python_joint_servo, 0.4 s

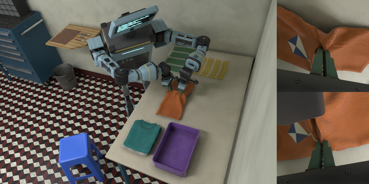R joints 112 -13 -98 83 -101 76 -128, 401 184 874, 13 13 -98, 72 -69 0, 4. L joints 105 53 -87 107 -87 84 99, 459 241 874, -14 -14 -98, 73 -68 0, 4. Torso joints 413. Base. Camera 1556 -263 2118, -70 12 -70, 30 94 -13
right.servo_j([1.961, -0.225, -1.714, 1.450, -1.765, 1.320, -2.235])
right.gripper.move(0.004)
left.servo_j([1.833, 0.927, -1.527, 1.860, -1.514, 1.464, 1.737])
left.gripper.move(0.004)
torso.move(0.413)
base.move(0.000, 0.000, 0.000)

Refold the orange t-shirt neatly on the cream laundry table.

right.servo_j([1.936, -0.226, -1.738, 1.443, -1.787, 1.298, -2.232])
right.gripper.move(0.005)
left.servo_j([1.803, 0.922, -1.537, 1.849, -1.541, 1.436, 1.728])
left.gripper.move(0.000)
